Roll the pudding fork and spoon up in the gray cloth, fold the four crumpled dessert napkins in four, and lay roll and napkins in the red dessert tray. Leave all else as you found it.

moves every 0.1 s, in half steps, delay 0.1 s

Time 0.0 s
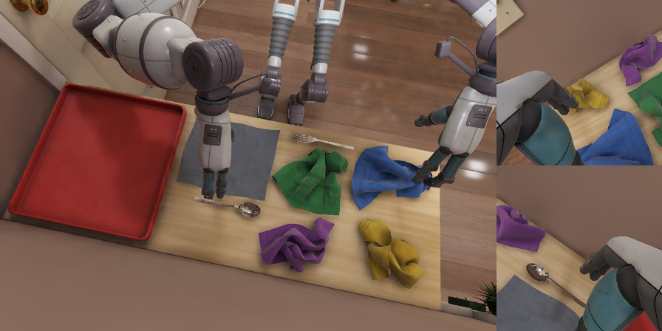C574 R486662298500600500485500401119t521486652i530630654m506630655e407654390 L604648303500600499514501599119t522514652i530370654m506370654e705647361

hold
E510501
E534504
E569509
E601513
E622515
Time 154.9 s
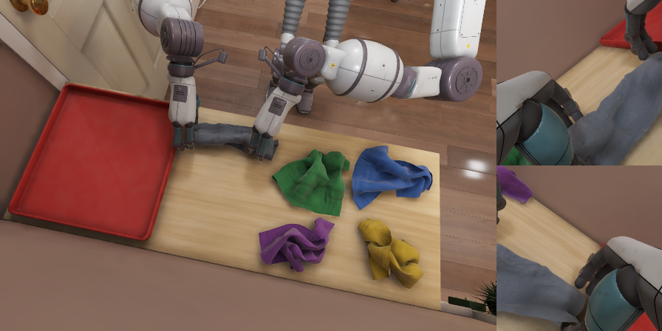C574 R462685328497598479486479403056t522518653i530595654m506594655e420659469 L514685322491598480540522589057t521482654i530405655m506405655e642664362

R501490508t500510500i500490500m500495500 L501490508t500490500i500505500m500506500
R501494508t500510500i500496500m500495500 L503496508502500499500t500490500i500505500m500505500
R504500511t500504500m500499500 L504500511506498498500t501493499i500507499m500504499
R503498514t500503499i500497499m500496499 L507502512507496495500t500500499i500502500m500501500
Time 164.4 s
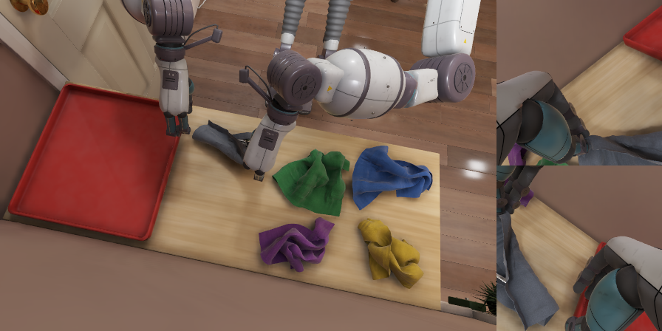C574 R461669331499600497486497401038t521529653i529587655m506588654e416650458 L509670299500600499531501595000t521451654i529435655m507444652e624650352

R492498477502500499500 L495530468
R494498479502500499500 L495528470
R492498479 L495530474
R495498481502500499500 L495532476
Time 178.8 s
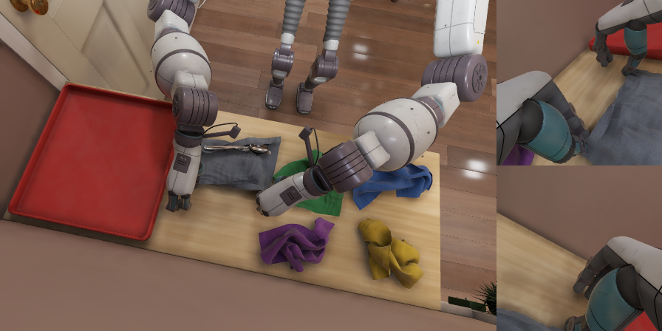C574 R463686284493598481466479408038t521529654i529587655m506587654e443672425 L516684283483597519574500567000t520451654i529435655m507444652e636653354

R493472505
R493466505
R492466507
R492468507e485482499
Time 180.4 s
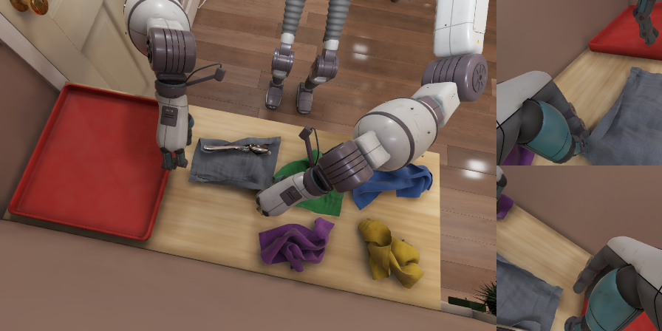C574 R461670311498600494481494402038t521529654i529587655m506587654e428661439 L516684283483597519574500567000t520451654i529435655m507444652e636653354

R501494538509492497500
R501498521
hold
hold
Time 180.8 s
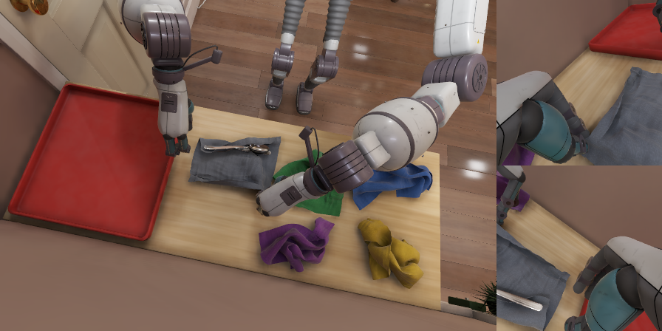C574 R462669319500600500486499401038t521529654i529587655m506587654e424659444 L516684283483597519574500567000t520451654i529435655m507444652e636653354

hold
L500504500497496497500
R498500501499500498500 L500508500493490494500
R497500499 L501512497491484493500e506500500
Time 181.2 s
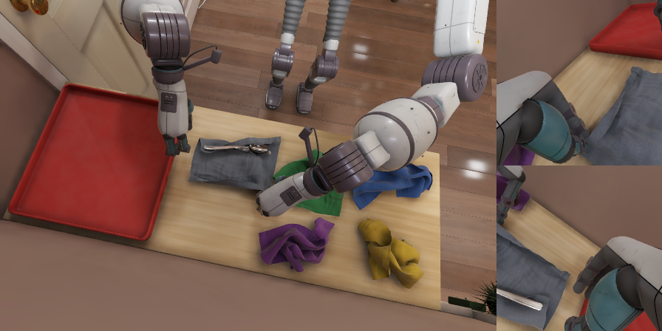C574 R462669319500600500486500401038t521529654i529587655m506587654e424658444 L516684282483597519574500568000t520451654i529435655m507444652e636653354

R496502499499502496500 L501514497490482491500e506500500
R497502497498502494500 L499512496490482491500
R497502499 L499510496493484492500t504472489m500502499
R497500499496500495500 L498504494495486493500t503479492i500515494m500498500
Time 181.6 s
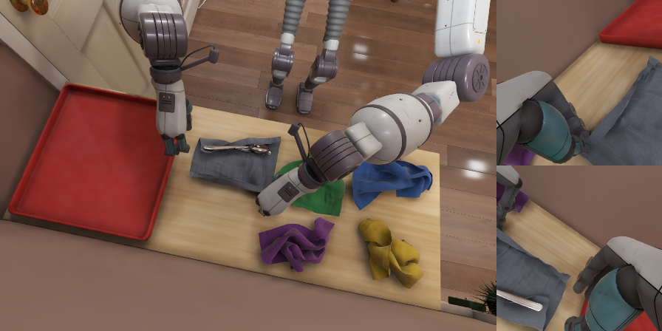C574 R461670319503600499485500401038t521529654i529587655m506587654e424659445 L516687282487599511565500576000t520451654i529435655m507444652e637653354

R497502499498500494500e495496510 L498502494496490495500t502489496i501508497m499495501
R496502499498502494500 L497500491496492495500t501500499i501498499m499489503
R495500498498502494500 L496500489497492497500t501497500i500499500m499493503
R497502497497500492500 L496500489497492497500t501500500i500493500m500493502
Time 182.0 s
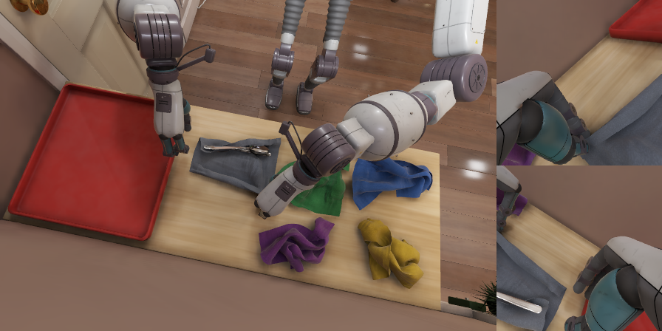C574 R461670319507600497484498401038t521529654i529587655m506587654e424659447 L516687280490599507558500581000t521452653i530434656m506437653e634653354

R495502498497500492500 L497500491499494496500t501500499i499497498
R495502498497502492500 L495498493499494496500t501504499i499494497m500495500
R496502499495502493500 L496498495499494498500t500507500i500494499m500493500
R495502498495502493500 L496490499497494499500t500510500i500491501m500490500
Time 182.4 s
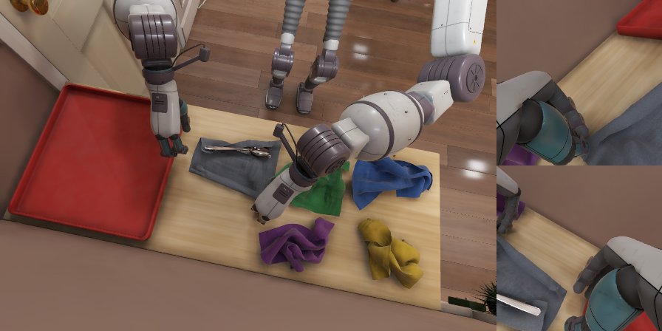C574 R460670318511599496484497401038t521529654i529587655m506587654e424660448 L515687278492600505555500584000t522451653i529431654m506432654e633652353

R495502498497502492500 L496478501497494499500t500511500i500491501m500489500
R497502497497502492500 L496462506499494498500t500510500i500491501m500490500
R495502498497500492500 L496456508499494498500
R495502498497500492500 L495456510499494498500
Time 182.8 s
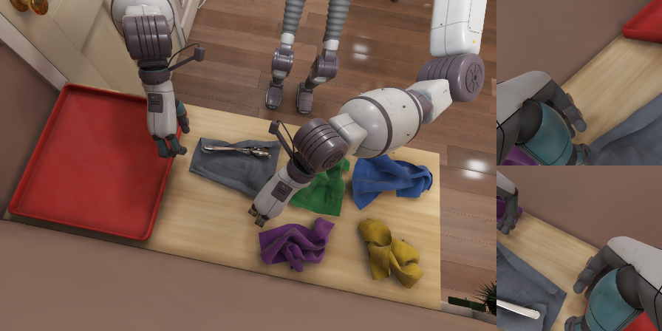C574 R459670318516598493482496402038t521529654i529587655m506587654e424661450 L515683278493600504551500586023t522463653i530420654m506420654e631651353

R495502498497502492500 L493468511499492498500t500499500i500502500m500502500
R497502499497502492500 L492482514499490498500t500495500m500501500
R495502498497502492500 L490496519499490498500t501488498i500506498m500503499e492496496
R493502498495502493500 L486502526499488498500t500499500i500501500m500501500
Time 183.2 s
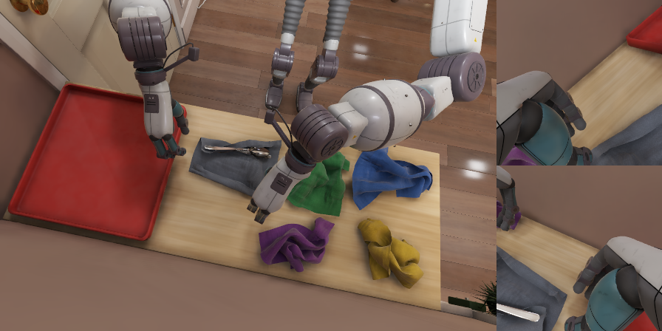C574 R459671317521597491481495402038t521529654i529587655m506587654e425662451 L513676280493600503546500589026t522465653i530419655m506419654e630649352

R495504498497502492500 L485500533499486496500
R495502498497500492500 L482502543501486496500
R495500498497500492500 L480502546501484496500
R495502498495502493500 L479504548499482498500
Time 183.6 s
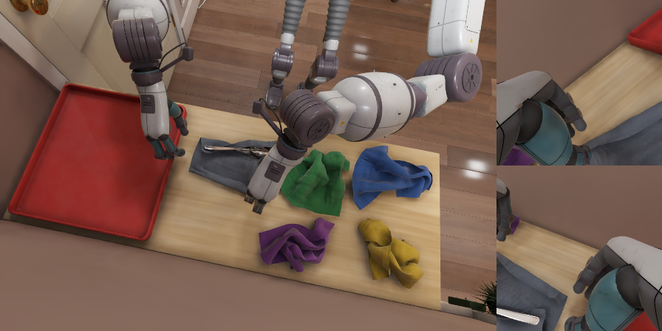C574 R458671316526596489480494402038t521529654i529587655m506587654e425663453 L510677287495600502538500592023t521463653i530420655m506419654e628650352

R497504499497502492500 L476502551499482496500
R497502499498502494500 L477502553499482496500
R495500498498502494500 L476502556501482496500
R495502498498500494500 L478506555501484496500e469508507
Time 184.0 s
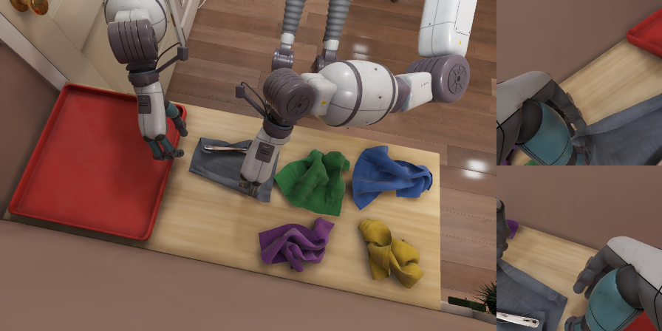C574 R457671316531594487479493402038t521529654i529587655m506587654e426664454 L506677297496600501526500597024t521464653i530419655m506419654e622653354

R497502499498500494500 L476504556501484496500e466506506
R497502499498502494500 L478502551499484496500e466506506
R497502499498502494500 L477502549499484498500
L483500540499486498500
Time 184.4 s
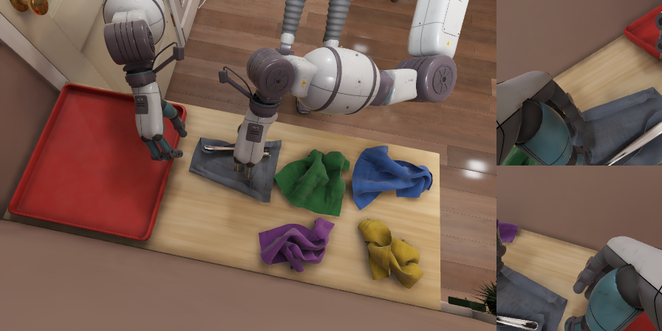C574 R457672316534593485478492403038t521529654i529587655m506587654e426666455 L501678308498600500515500599024t521464653i530419655m506419654e616655355

R497502499497500497500 L484502538501488497500
R497502499497500497500 L488502530501492497500
R497502499499500496500 L490502525501494497500
L494502513499496498500
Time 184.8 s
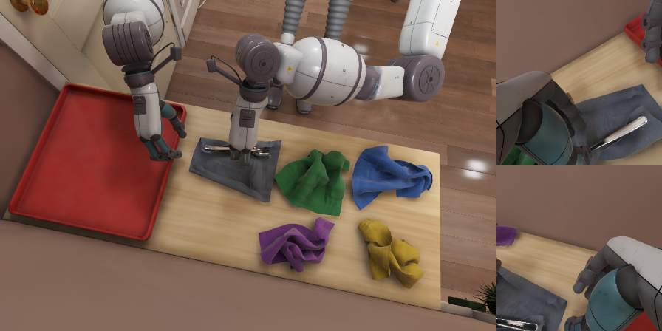C574 R456672315537592483478491403038t521529654i529587655m506587654e427667456 L498678316499600500506500600024t521464653i530419655m506419654e610657357

L498502505
hold
hold
L501506496
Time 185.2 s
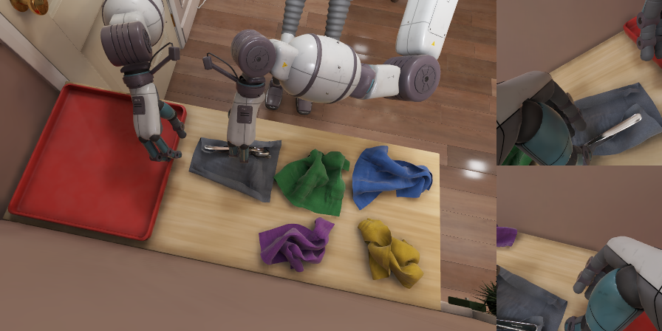C574 R456672315537591483478492403038t521529654i529587655m506587654e427667456 L498678317500600500504500600024t521464653i530419655m506419654e608658358

L498512490502502499500
L499518485
L499518485500502500500
L498520488500502500500
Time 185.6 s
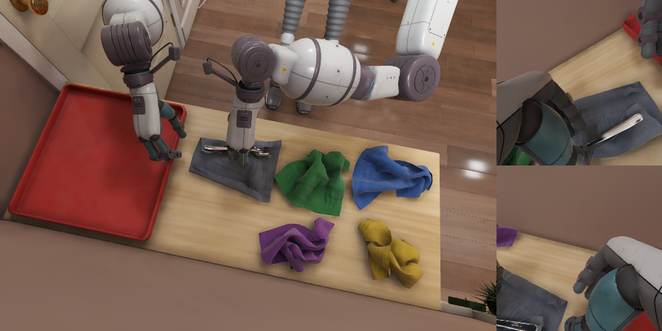C574 R456672315537591483478491403038t521529654i529587655m506587654e427667456 L497681315500600501505499600024t521464653i530419655m506419654e608658358

L499518492500502500500e506500500
L499516498
L501516502
L501516508
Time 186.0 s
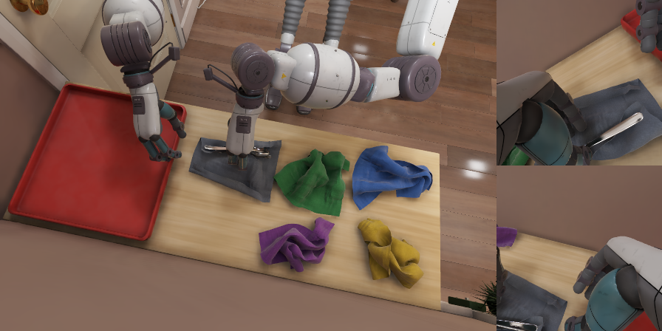C574 R456672315537591483478491403038t521529654i529587655m506587654e427666456 L497684314500600501506499600024t521464653i530419655m506419654e609658358

L501514508
L501512508
L503510508
L502506506
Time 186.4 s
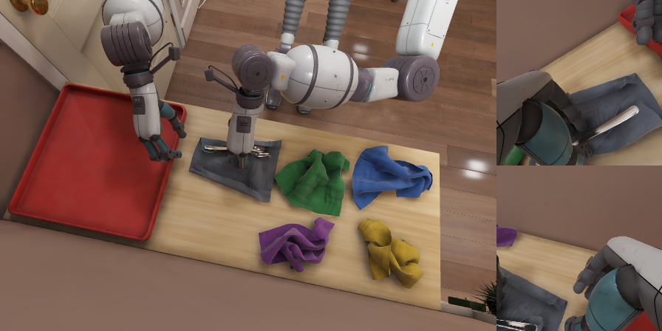C574 R456672315537591483478491403038t521529654i529587655m506587654e427667456 L497687316500600500506500600024t521464653i530419655m506419654e610660359

hold
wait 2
Lt500498500i500504500m500503500
Lt500496500i500505500m500505500
Li500505500
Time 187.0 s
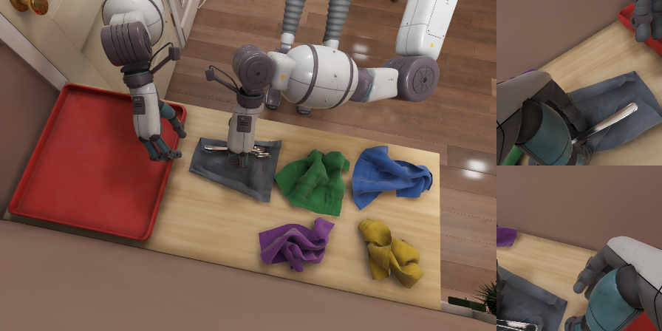C574 R456672315537591483478491403038t521529654i529587655m506587654e427667456 L498688316500600500506500600023t521463653i530420655m506420654e610661360

Lt500496500i500505500m500505500
Lt500496500i500505500m500505500
Li500505500m500505500
Lt500496500i500506500m500505500
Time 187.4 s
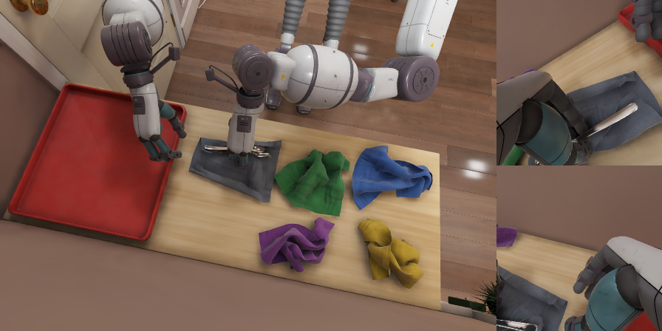C574 R456672315537591483478491403038t521529654i529587655m506587654e427667456 L498688316500600500506500600012t522459653i530427655m506426654e610661360

Lt500496500i500506500m500505500
Lt500496500i500506500m500505500
Lt500496500i500506500m500505500
Lt500501500i500501499m500502500
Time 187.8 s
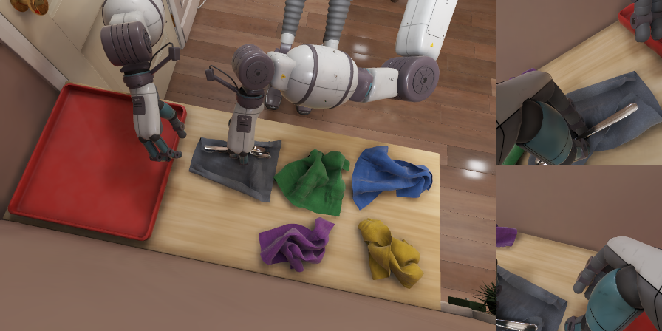C574 R456672315537591483478491403038t521529654i529587655m506587654e427667456 L498688316500600500506500600001t522455653i530433655m506433655e610660359

Lt500496499i500505498m500502499
Lt500493498i500506498m500503499
Lm500502499
hold
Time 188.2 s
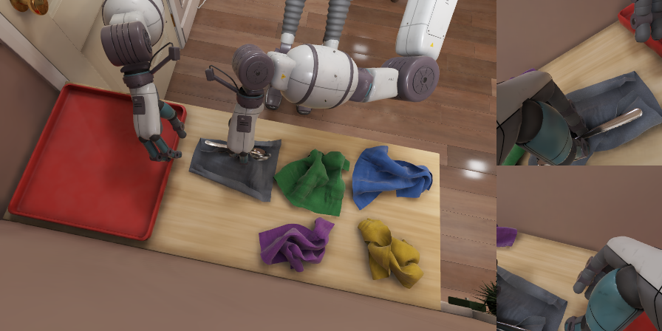C574 R456672315537591483478491403038t521529654i529587655m506587654e427667456 L498688316500600500506500600000t521454653i530436655m506434655e610660359

hold
hold
L500500500
L499496498499500503500
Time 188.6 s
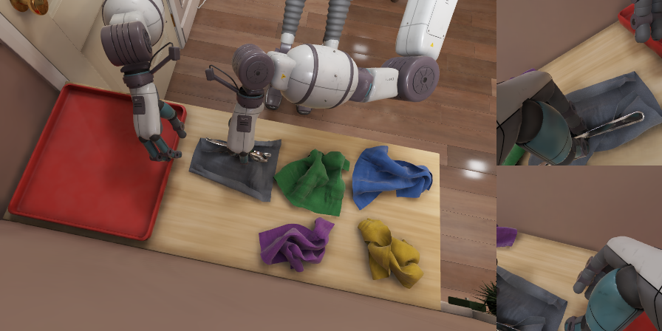C574 R456672315537591483478491403038t521529654i529587655m506587654e427667456 L497688316500600500506500600000t521453653i530437655m506434655e610660359

L501492497500500506500
L501490497500500506500
L501486497501500508500
L499484498501500508500
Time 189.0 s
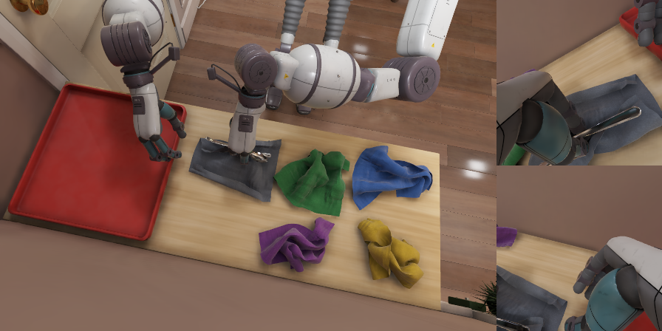C574 R456672315537591483478491403038t521529654i529587655m506587654e427667456 L498686316497600501506500600000t521452653i530437655m506435654e611661360

L501486497501500508500
L501488497500502506500t501497499i500502499
L501490497499500504500
L501492497499500504500
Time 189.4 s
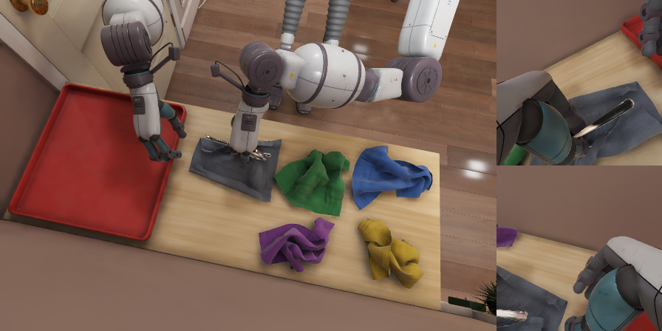C574 R456672315537591483478491403038t521529654i529587655m506587654e427667456 L497684315492600501507500600000t521452653i530437655m506436654e613662360

L500496500i500501499
hold
Li500503499
Li500502500
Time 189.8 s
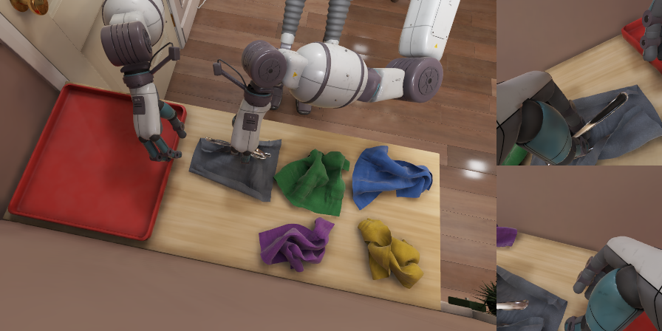C574 R456672315537591483478491403038t521529654i529587655m506587654e427667456 L497683315490599501507500600000t521451653i530436654m506436654e614662360

hold
Li499503499
R502502499t500504500i500497500m500497500 L500498500501500502500
R504502501503496503500t500504499m500499500 L502498499499500504500
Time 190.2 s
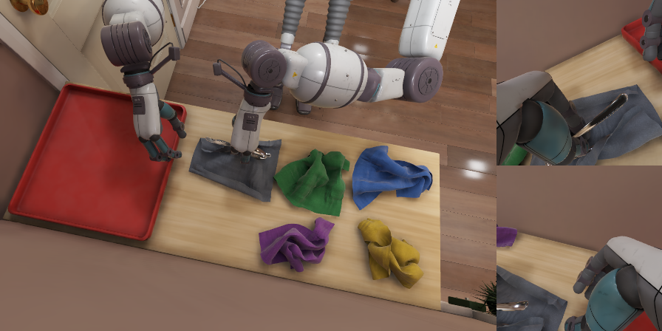C574 R456672315537591483478491403038t521529654i529587655m506587654e427667456 L497683315490599501507500600000t521451653i530436655m506436654e614662360

R508504499506494504500t501510498i500494498m500497499 L502498499500500506500e515502501
R510504498507492508500t500502500i500499500m500498500 L504500499501502508500e520506501
R512506498507490508500t500503500i500497500 L503500501502502512500
R514506497508488510500t500508498i500494499m500497499 L503500501500500513500
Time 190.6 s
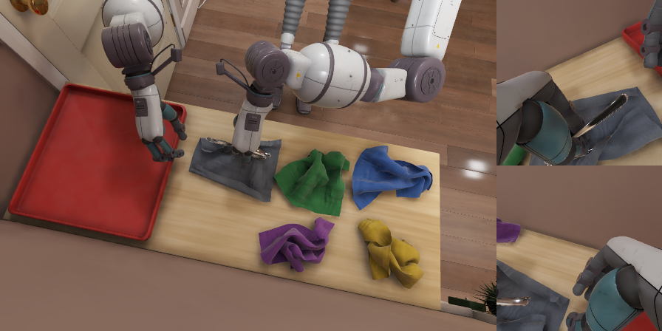C574 R457672315535593487481494402027t522536652i529582654m506585654e426665454 L498682315486599501507500600000t521451653i529437655m506436654e616662360

R514504497510488509500t500499500i501500500m500501500 L504498499500500513500
R515508499510488509500t500496501m500500501 L504498499501502515500i500502499
R515508499510488509500i500505501 L504498499501502515500
R516508498508488510500 L504500501501500515500
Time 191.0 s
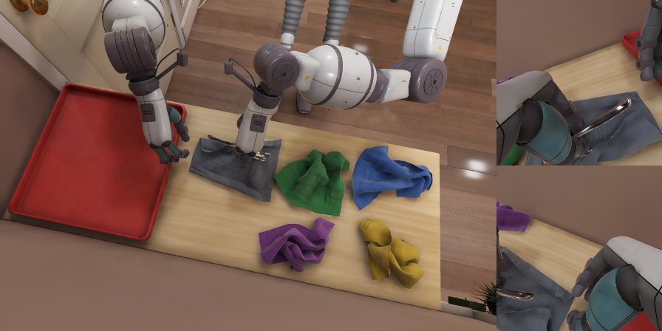C574 R460674315530595496490499401026t522536652i530581654m506584654e426663449 L498682315477597502508500600000t521451653i529436655m506436654e620666362

R516508498508488510500m500499500 L504498499500500513500
R516508498509488507500 L504500501502500512500
R516508498509490507500 L502498499502502512500
R516510498507492506500 L502500499502502510500e517506506
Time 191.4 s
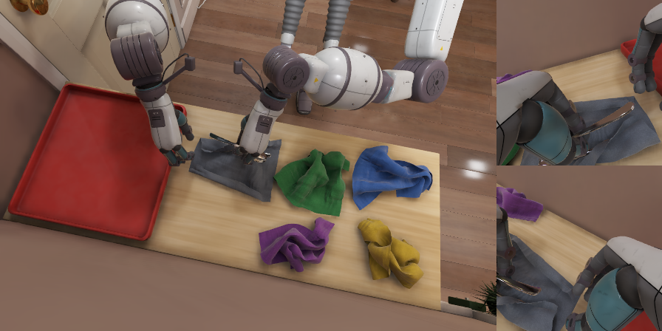C574 R463676315523597504498505400030t522533653i530583654m506583655e426661444 L498681315468595503508500600000t521451653i530436655m506436654e624669365

R515510499504494505500 L502500499498500507500
R513512502503496503500 L501500502499500504500
R513514502
R515516499501498502500 L500500500501500502500
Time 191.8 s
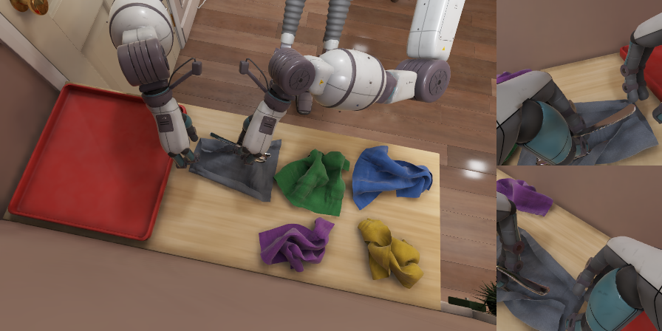C574 R466678315520598509502508400030t522533654i530583654m506583655e427661441 L498682315463593503509500600000t521451653i530436655m506436654e627670366

R515518499
R515520501
R513522502
R513522502
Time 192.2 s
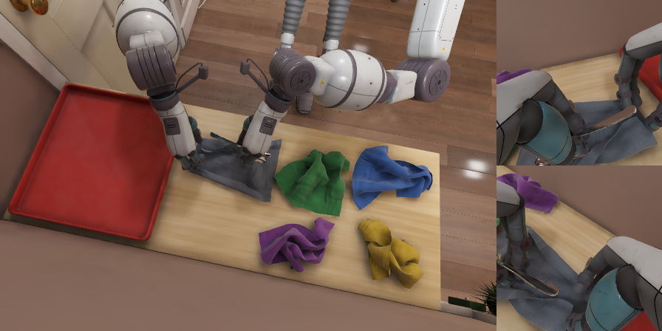C574 R469682315519598509503509400030t522533654i530583654m506583655e428663441 L498682315462593503509500600000t521451653i530436655m506436654e627671366

R511520500 Lt501497499
R510516498
R506510498
Li500503499
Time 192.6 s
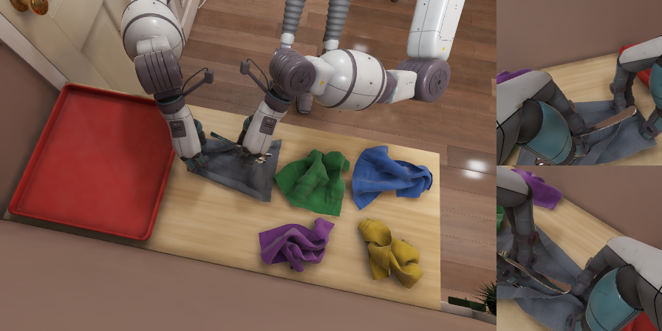C574 R471686315519598509503509400030t522533654i530583654m506583655e430665441 L498682315463593503509500600000t521451652i530436655m506436654e627671366

hold
hold
hold
Rt500505499i500497500m500496499
Rt500506500i500496500m500494500
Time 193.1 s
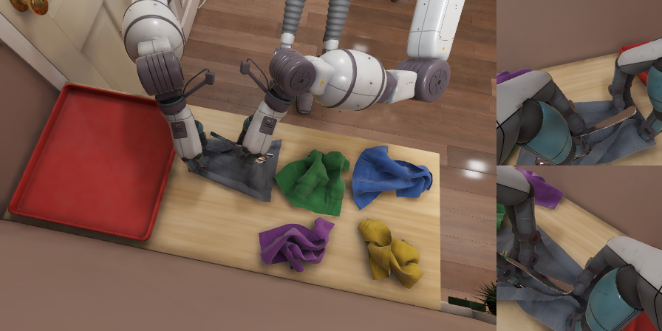C574 R471686315519598509503509400030t522533654i530583654m506583655e430665441 L498682315463593503509500600000t521451652i530436655m506436654e627671366

Ri500495500
Rt500504500i500495500m500495500
Rt500504500i500495500m500494500
Rt500505500i500495500m500494500
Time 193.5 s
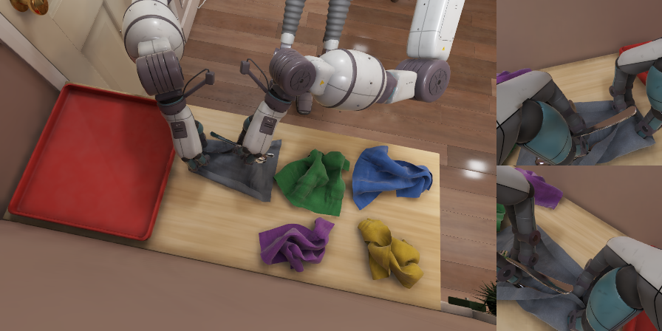C574 R471686315519598509503509400019t522538653i530578655m506577655e430665441 L498682315463593503509500600000t521451652i530436655m506436654e627671366

Ri500495500m500495500
Rt500505500i500495500m500494500
Rt500505500i500495500m500494500
Rt500505500i500495500m500494500
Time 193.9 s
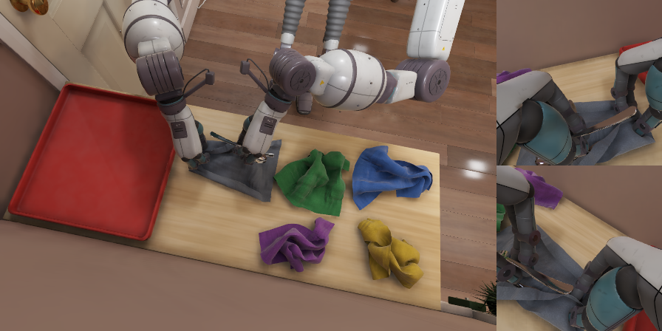C574 R471686315519598509503509400008t522543653i529572655m506570655e430665441 L498682315463593503509500600000t521451652i530436655m506436654e627671366

Rt500505500i500495500m500494500
Rt500505500i500494500m500494500
Rt500506500i500494500
Rt500506499i500493499
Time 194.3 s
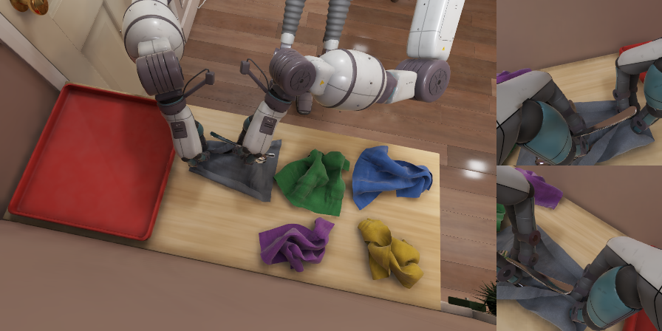C574 R471686315519598509503509400000t522548654i530567655m506563655e430665442 L498682315463593503509500600000t521451652i530436655m506436654e627671366

Rt500507498m500498499
Rt502517494i500487495m501495497
Rt503527489i499482492m501492495
Rt504530488i499479491m501492495
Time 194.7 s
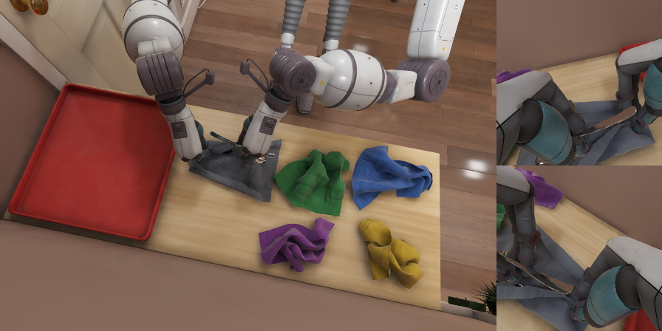C574 R471686315519598509503509400000t521549654i530565656m506560654e430665441 L498682315463593503509500600000t521451652i530436655m506436654e627671366

Ri498479491
hold
Rt506528489
hold
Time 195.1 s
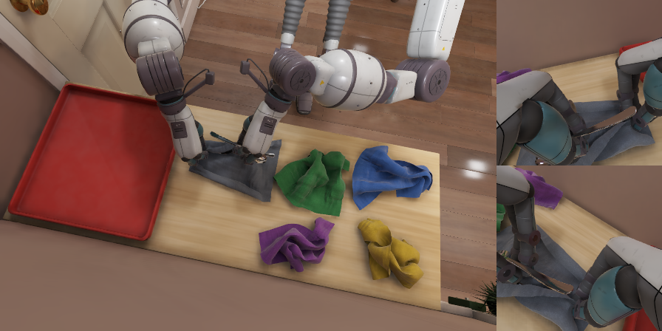C574 R471686315519598509503509400000t519551653i525567656m506558653e430665442 L498682315463593503509500600000t521451652i530436655m506436654e627671366

hold
R498496505499502498500
R495492508
R491490512497502499500
R491488512497502497500
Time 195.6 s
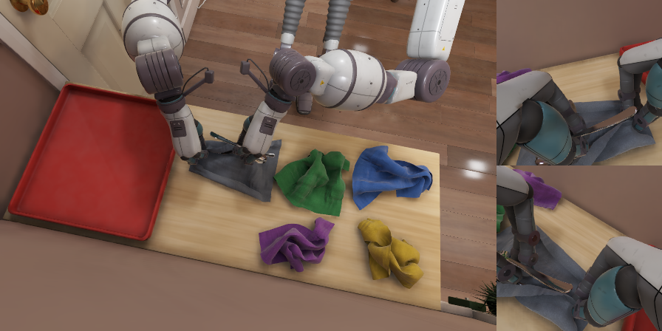C574 R471685316520598509502508400000t519551653i525567656m506558653e429664443 L498682315463593503509500600000t521451652i530436655m506436654e627671366

R492488514
R492486514499502496500
R493490515497502497500
R494494517497504497500
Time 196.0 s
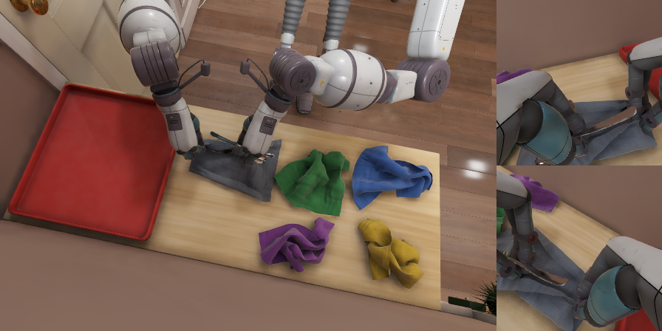C574 R469683318521597507501506400000t519551653i525567656m506558653e427664446 L498682315462593503509500600000t521451652i530436655m506436654e627671366

R496496518
R497498522497502499500
R501502525497504499500
R501502532497504499500
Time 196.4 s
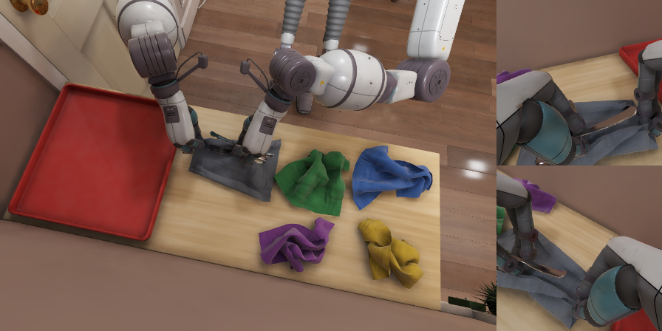C574 R468682322523597504499504400000t519551653i525567656m506558653e426663451 L498682315462593503509500600000t521451652i530436655m506436654e627671366

R501502532497504499500
R502502533497502499500
R501504532497502499500
R501502527497502499500
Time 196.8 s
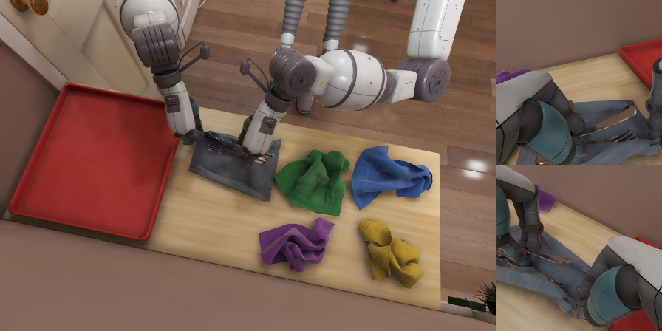C574 R469682328524597501496502400000t519551653i525567656m506558653e424663459 L498682315462593503509500600000t521451652i530436655m506436654e627671366

R500502523497504499500
R501502519
hold
hold
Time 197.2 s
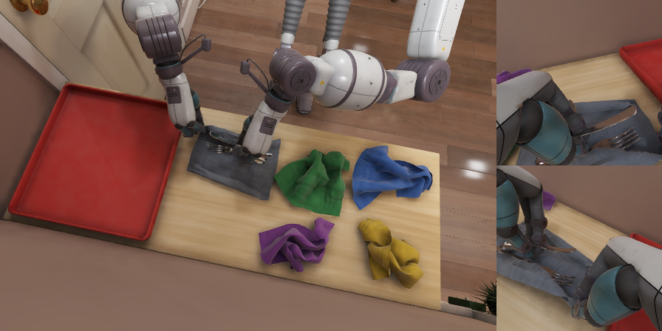C574 R469683333524597499494500400000t519551653i525567656m506558653e423662465 L498682315462593503509500600000t521451652i530436655m506436654e627671366

hold
R500500500
hold
hold
R501500502 L500500500499500496500
